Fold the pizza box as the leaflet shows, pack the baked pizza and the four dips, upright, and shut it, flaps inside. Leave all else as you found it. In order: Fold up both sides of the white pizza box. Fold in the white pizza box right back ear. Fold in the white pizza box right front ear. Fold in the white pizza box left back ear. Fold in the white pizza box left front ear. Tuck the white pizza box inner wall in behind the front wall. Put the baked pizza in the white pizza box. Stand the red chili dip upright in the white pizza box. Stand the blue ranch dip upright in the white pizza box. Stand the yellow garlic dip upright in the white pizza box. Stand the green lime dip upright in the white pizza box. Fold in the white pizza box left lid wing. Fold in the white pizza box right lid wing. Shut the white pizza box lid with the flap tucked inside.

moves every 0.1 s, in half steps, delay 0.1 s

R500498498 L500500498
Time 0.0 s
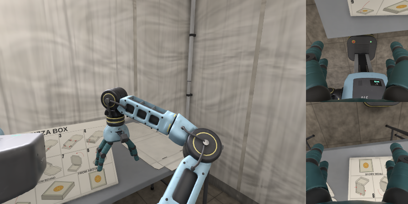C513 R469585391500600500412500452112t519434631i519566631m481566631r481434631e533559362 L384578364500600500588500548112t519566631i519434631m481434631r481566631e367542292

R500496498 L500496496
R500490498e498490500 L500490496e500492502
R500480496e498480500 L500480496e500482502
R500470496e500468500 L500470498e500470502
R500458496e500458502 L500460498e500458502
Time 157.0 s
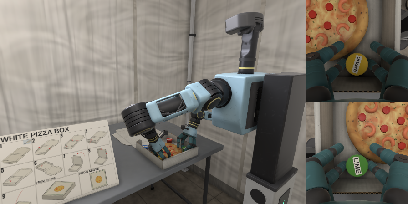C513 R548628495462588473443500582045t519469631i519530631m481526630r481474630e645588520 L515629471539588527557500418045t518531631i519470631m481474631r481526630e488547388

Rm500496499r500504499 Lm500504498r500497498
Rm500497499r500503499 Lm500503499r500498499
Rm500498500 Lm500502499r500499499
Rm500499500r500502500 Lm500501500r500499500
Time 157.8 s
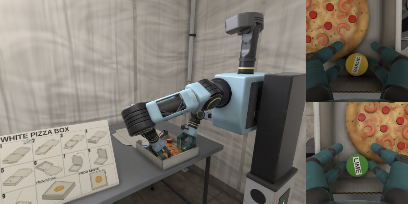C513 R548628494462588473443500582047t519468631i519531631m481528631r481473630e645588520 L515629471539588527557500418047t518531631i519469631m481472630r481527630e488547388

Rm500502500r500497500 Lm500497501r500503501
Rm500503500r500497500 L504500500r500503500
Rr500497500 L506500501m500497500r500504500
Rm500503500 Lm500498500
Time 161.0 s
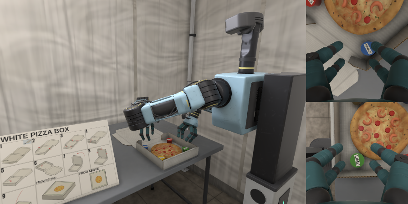C513 R548612494462589473443500582047t519468631i519531631m481532631r481469631e641585524 L492613507510598517462519409047t518531631i519468631m481468631r481532631e485554421

L439516596496578545500
L457536569497556534500
L476562539500532520500
L492576517501516512500
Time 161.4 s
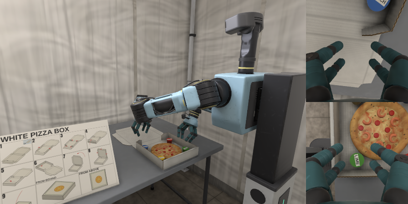C513 R548612495462588473443500582047t519468631i519531631m481532631r481469631e641585524 L481615524494599513423504437047t518531631i519468631m481468631r481532631e490554440

L510568501
L527550491
L540528482e497508486
L546512477
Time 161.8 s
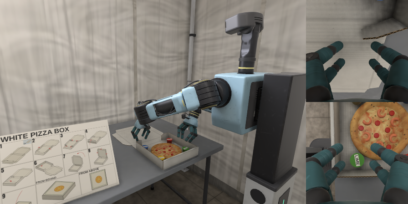C513 R548612495462588473443500582047t519468631i519531631m481532631r481469631e641585524 L481626526490599514418500442047t518531631i519468631m481468631r481532631e493558443

L543502472
L537500470
L526500477
L515500486
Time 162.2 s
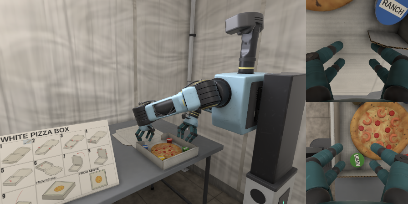C513 R548612495462588473443500582047t519468631i519531631m481532631r481469631e641585524 L488628522489598515418500442047t518532631i519468631m481468631r481532631e491558439

hold
L500498498
L489494511
L480486522
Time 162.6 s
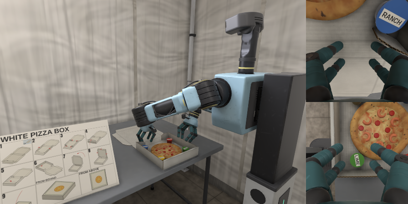C513 R548612495462588473443500582047t519468631i519531631m481532631r481469631e641585524 L489628520489598514418500442047t518532631i519468631m481468631r481532631e491558437

L476466524
L480446520
L483426514
L489418507500500500500
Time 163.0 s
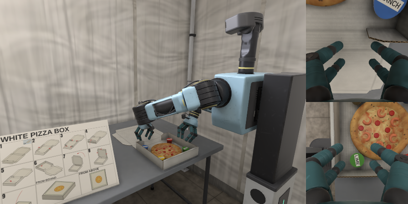C513 R548612495462588473443500582047t519468631i519531631m481532631r481469631e641585524 L486624524490598514418500442047t518532631i519468631m481468631r481532631e491557440

L494436505
hold
hold
hold
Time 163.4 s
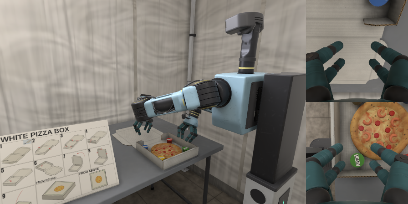C513 R548612494462588473443500582047t519468631i519531631m481532631r481469631e641585524 L484613525490598514418500442047t518532631i519468631m481468631r481532631e490553441

hold
Lt500491500i500492500m500493500r500495500
Lt500494501m500492500r500497501
Lt500490499i500492500m500492500r500492499
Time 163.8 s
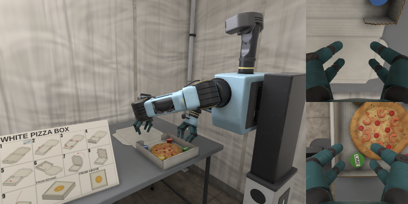C513 R548612495462588473443500582047t519468631i519531631m481532631r481469631e641585524 L484613525490598514418500442046t518528631i519466631m481466632r481530631e490553441

Lt500489498i500492500m500492500r500492499
Lt500489498i500493500m500492500r500492499
Lt500491498i500494500m500492499r500492498
Lt500491498i500495500m500494500r500492498
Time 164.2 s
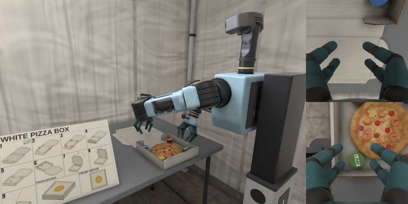C513 R548612495462588473443500582047t519468631i519531631m481532631r481469631e641585524 L484613525490598514418500442043t518516630i519457631m481457632r481522630e490553441

Lt500491498m500495500r500492498
Lt500492498i500497500r500493497
Lt500492498i500497500m500497500r500493497
Lt500492498m500497500r500493497
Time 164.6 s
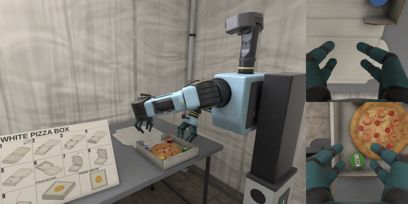C513 R548612495462588473443500582047t519468631i519531631m481532631r481469631e641585524 L484613525490598514418500442037t518506628i519453631m481452631r481514628e490553441

Lt500492497m500497500r500494498
Lt500493497i500498500m500497500r500495498
Lt500495498r500495498
R519496514507496493500t500505500i500495500m500494499r500504500 L507492473507496489500m500497500r500495498
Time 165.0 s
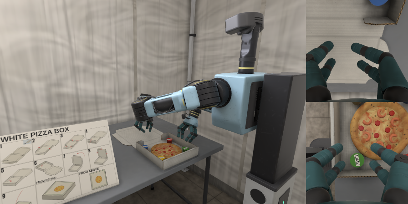C513 R548612495462588473443500582047t519468631i519531631m481532631r481469631e641585524 L484613525490598514418500442030t518497624i519451631m481449632r481507625e490553441

R549492543520488482500 L519478428519492468500i500498501r500496499
R575490571531482469500r500504500 L531466384529486449500r500496499
R591492587536478462500t500504500i500495500m500495500r500504500 L536458360532484439500m500498500r500496499e467480308
R598496595538476456500t500501500i500498500m500498500r500502500 L537456350532484433500i500497500m500498500r500496499
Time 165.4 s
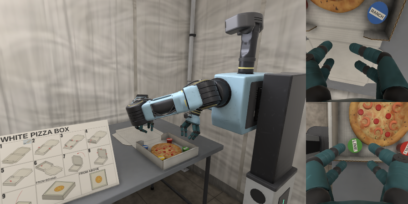C513 R556611502473594481438497578038t519473631i519527631m481527631r481472631e642582527 L488610514506597525423520439030t518495624i519449632m481446632r481503624e486553428

R600500599536474454500t500506499i500491498m500492499r500508499e519440552 L539456349531484429500i500497500m500498500r500496499
R585502584530478461500t500502500i500497500m500497500r500503500e515440549 L534462378526488439500i500497500m500498500r500496499
R555500553t500507499i500489498m500490498r500510498e509456533 L521474424516492462500i500497500m500498500r500495498
R529500525509494487500t500499501i500503501m500502501r500499501e502476518 Li500497500m500498500
